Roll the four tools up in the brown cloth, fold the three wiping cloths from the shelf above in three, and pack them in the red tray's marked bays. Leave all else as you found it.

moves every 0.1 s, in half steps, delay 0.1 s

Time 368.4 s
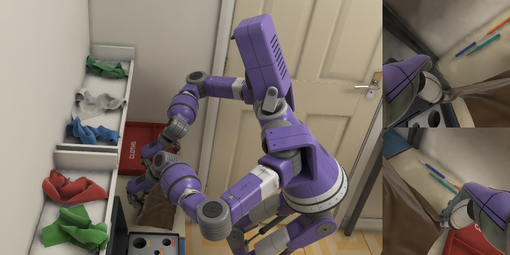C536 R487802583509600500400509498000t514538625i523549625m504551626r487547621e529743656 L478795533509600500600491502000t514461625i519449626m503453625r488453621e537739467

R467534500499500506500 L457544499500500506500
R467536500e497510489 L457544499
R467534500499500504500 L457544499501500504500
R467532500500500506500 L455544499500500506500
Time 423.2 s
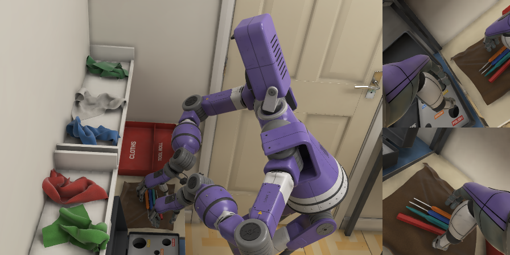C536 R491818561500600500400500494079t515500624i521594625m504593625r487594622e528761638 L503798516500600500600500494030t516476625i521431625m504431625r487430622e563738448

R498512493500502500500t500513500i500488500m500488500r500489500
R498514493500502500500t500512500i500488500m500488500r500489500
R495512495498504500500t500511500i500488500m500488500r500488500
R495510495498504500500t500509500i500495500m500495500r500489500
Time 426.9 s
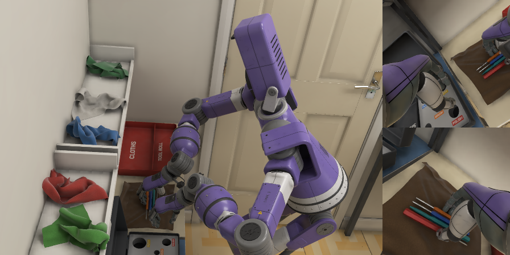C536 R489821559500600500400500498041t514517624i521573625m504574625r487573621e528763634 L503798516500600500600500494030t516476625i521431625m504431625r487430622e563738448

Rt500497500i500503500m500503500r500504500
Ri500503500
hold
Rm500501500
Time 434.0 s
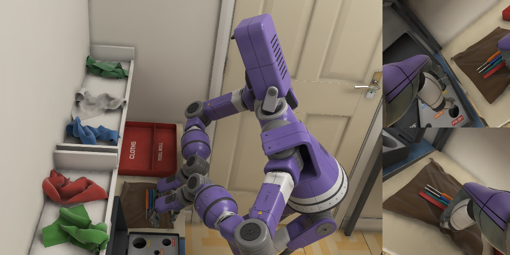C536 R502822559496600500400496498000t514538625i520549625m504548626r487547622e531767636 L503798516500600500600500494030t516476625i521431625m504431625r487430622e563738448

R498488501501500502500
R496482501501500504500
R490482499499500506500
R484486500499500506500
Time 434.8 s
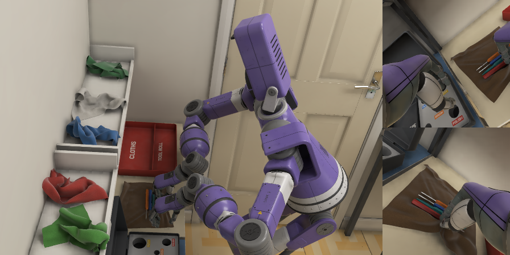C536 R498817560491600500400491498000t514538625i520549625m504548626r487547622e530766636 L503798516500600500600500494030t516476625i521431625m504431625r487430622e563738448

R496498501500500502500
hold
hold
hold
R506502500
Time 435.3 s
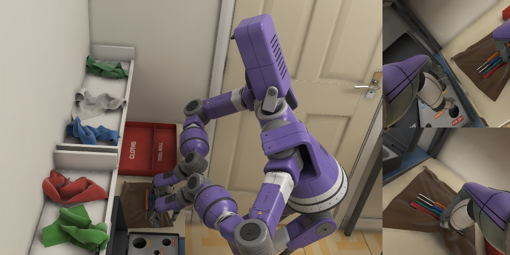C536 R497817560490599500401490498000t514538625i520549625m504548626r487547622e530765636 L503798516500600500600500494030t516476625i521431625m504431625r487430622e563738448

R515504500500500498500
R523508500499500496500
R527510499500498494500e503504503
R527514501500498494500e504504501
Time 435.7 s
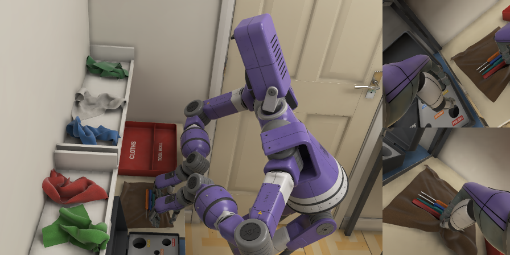C536 R500818560491600500400491498000t514538625i520549625m504548626r487547622e531766636 L503798516500600500600500494030t516476625i521431625m504431625r487430622e563738448

R525516500e504506501
R520516501501500496500
R515510500
hold
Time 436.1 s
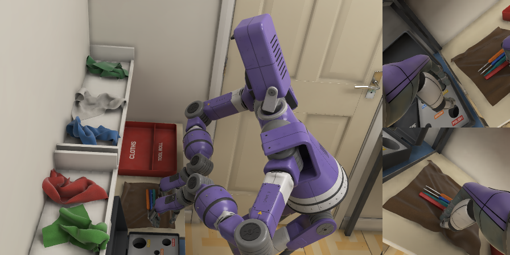C536 R505821560494600500400494497000t514538625i520549625m504548626r487547622e532767636 L503798516500600500600500494030t516476625i521431625m504431625r487430622e563738448

hold
hold
R500502500
hold
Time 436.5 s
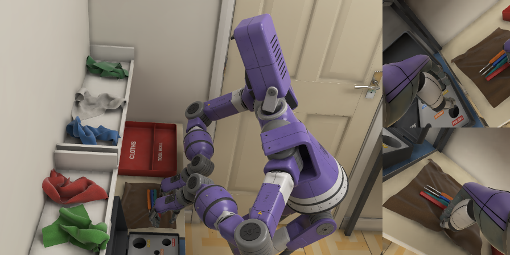C536 R506821560495600500400495497000t514538625i520549625m504548626r487547622e532768636 L503798516500600500600500494030t516476625i521431625m504431625r487430622e563738448

Rt503516494i500493497m500498498r500503501
R502500500t502502498i501506501m499509500r500508500
R504500501498502500500t501489499i501517500m500519499r499518500
R506500501t501485500i500519500m500516500r500519500
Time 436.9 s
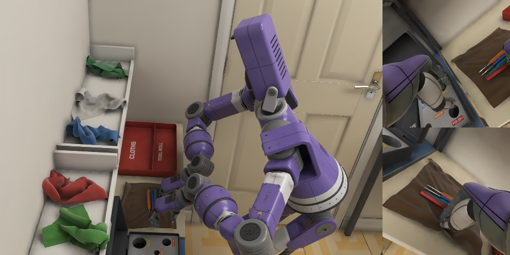C536 R506822560495600500400495497000t514539625i521551626m504550626r487550622e532768636 L503798516500600500600500494030t516476625i521431625m504431625r487430622e563738448

Rt500484500i500516499m500513499
R504500501t500493500i500508500m500506500r501507500
R504500501t500498500i500502500m500504500
hold
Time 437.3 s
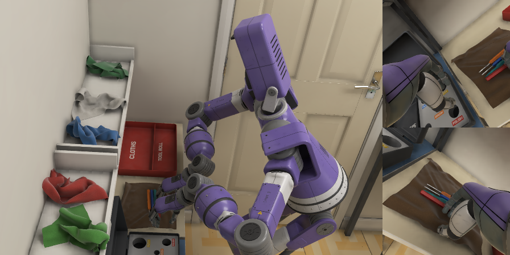C536 R507822560495600499400495498030t515524624i521570625m504568625r487569622e532768636 L503798516500600500600500494030t516476625i521431625m504431625r487430622e563738448

R502500500
hold
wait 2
R500494500500496500500 L501502502500506500500
R500484502500490498500 L502504507500512500500
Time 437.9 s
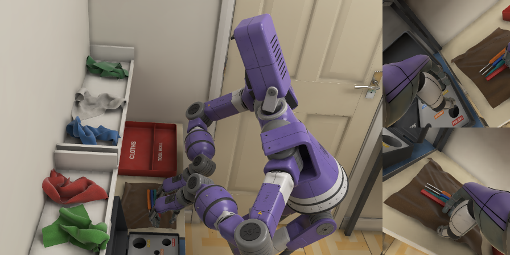C536 R507822560495600499400495498031t515524624i521570625m504570625r488570622e533769636 L503798516500600500600500494030t516476625i521431625m504431625r487430622e563738448

R498472501500482498500 L506508510500518500500
R499468504500478498500 L507510512500524500500
R499474510500472498500 L506510516500528500500
R501486519500468498500e499466545 L506510518500532500500
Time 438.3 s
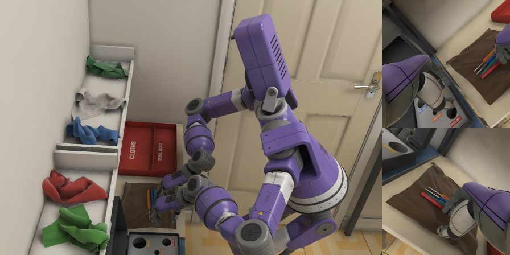C536 R507817560496600499401496488031t515524624i521570625m504570625r488570622e531765640 L504799518500600500598500482030t516476625i521431625m504431625r487430622e564738448

R502494523500466500500e504466550 L508512518500532500500
R502498523500466500500e507468551 L508512518500532502500
R502500523500464500500e510470550 L510514519501532502500
R500498525500466500500 L509514521502532500500
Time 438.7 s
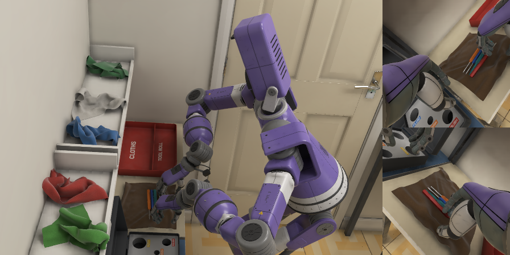C536 R508815564496600499406496465031t515524624i521570625m504570625r488570622e532759649 L505802522500600500592500460030t516476625i521431625m504431625r487430622e564738448

R502498525500466500500 L507514520502532500500
R502500523500466498500 L507512520502532500500
R500500523499466498500 L508514518502532500500
R500498525498466500500 L508516518502532500500
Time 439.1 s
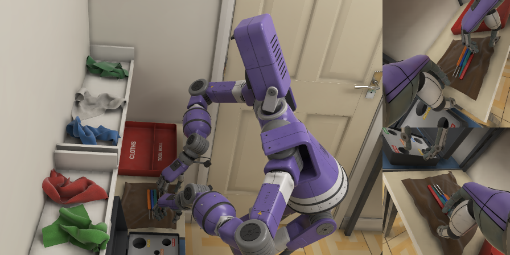C536 R508815569497600499418497443031t515524624i521570625m504570625r488570622e534753659 L507805526499600501580501440030t516476625i521431625m504431625r487430622e563738448

R502500525500466500500 L509516521501534502500
R502500525500466500500e504458526 L509514521500532502500
R502500525500464498500 L507514520500532500500
R502498523500464498500 L507514520502532500500e477494511
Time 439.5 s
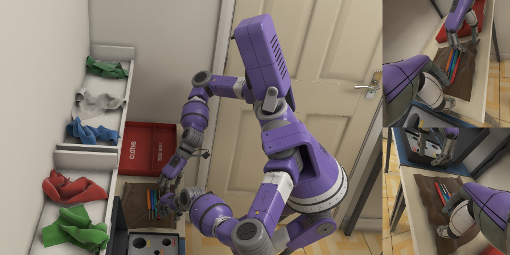C536 R508815574497600498434496425031t515524624i521570625m504570625r488570622e536746665 L509808530498600502564502423030t516476625i521431625m504431625r487430622e561739449

R500498523500466500500 L507514520502532500500
R502500523500466500500 L507514520502532500500
R502506523500466498500 L509520521502532500500
R501508521500468498500 L508526518500530500500
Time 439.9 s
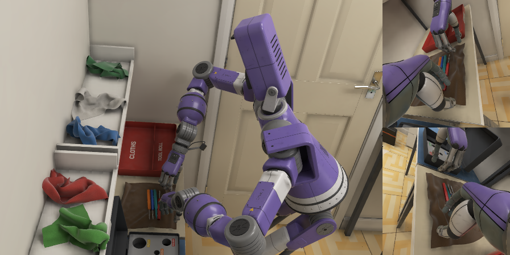C536 R509815579498600497455497411031t515524624i521570625m504570625r488570622e536736668 L511811535499600503545503411030t516476625i521431625m504431625r487430622e556738451

R499516518500472500500 L505536514500524500500
R500522515500478500500 L502538509500518500500
R500528508500486500500e489500487 L503536503
R500528502e496516493 L502530500
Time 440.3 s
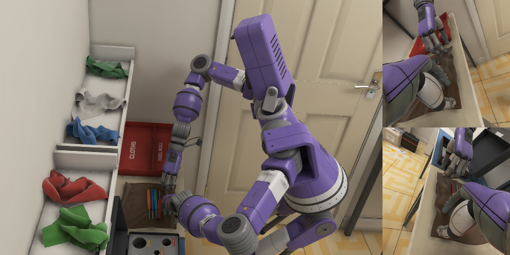C536 R509818583499600497473497404031t515524624i521570625m504570625r488570622e533728666 L512817538499600503529503404030t516476625i521431625m504431625r487430622e552740454

R502520500e500516498 L502520500
Re500504500
hold
hold
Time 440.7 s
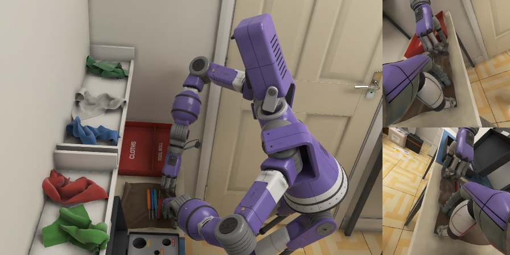C536 R509821583499600497476497403031t515524624i521570625m504570625r488570622e532730665 L512821538499600503528504404030t516476625i521431625m504431625r487430622e552742455

L498498500
hold
R500502500 L500502500
R500506500 L500506500
R500510500 L500510500
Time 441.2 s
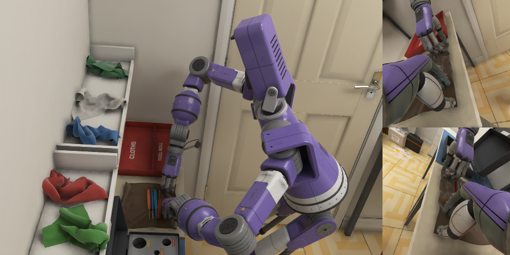C536 R509821583499600497476497403031t515524624i521570625m504570625r488570622e532730665 L512821538499600503528504404030t516476625i521431625m504431625r487430622e552742455

R500512500 L500512500
R500510500 L500510500
Rt500501500 Lt499500500
R500508500 L500508500
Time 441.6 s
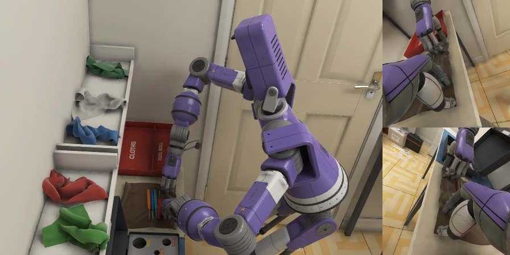C536 R509822583499600497476497403031t515523624i521570625m504570625r488570622e532731665 L512822538499600503528503404030t515476624i521431625m504431625r487430622e551743456

L500506500
R500506500 L500504500
R501506502t500502500
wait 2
R500504500t500502500
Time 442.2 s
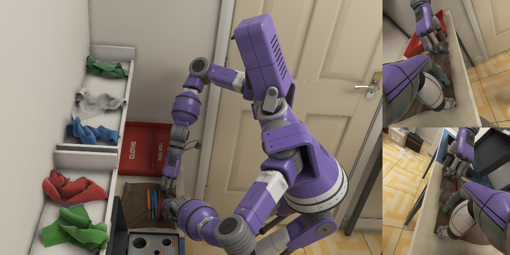C536 R509822583499600497476497403030t515524624i521570625m504570625r488570622e532731665 L512822538499600503528503404030t515476624i521431625m504431625r487430622e551743456

Lt499500500
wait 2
Rt500505500i500495500m500495500r500495500 Lt499495500i500505500m500505500r500505500
R500506498 L500504502
Ri500495500m500495500r500495500 Lt500495500i500505500m500505500r500505500
R499506498t500504500i500495500m500495500r500494500 L499506504t500495500i500505500m500505500r500505500
R499506498t500504500i500495500m500495500r500495500 Lt501495500i500505500m500505500r500505500
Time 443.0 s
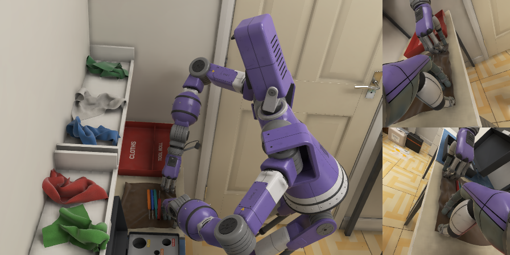C536 R509822583499600497476497403022t515528624i521565625m504565625r488565622e532731665 L512822538499600503528503404021t514472624i521436625m504436625r487435622e551743456

Rt500504500i500495500m500495500r500494500 L501504504i500505500m500505500r500505500
R500506498t500505500i500495500m500495500r500494500 L501504504t500494500i500505500m500506500r500506500
R500504498t500505500i500494500m500495500r500494500 L499504506t500495500i500505500m500505500r500506500
R501506496t500506500i500494500m500495500r500494500 L499504504t500495500i500505500m500506500r500506500
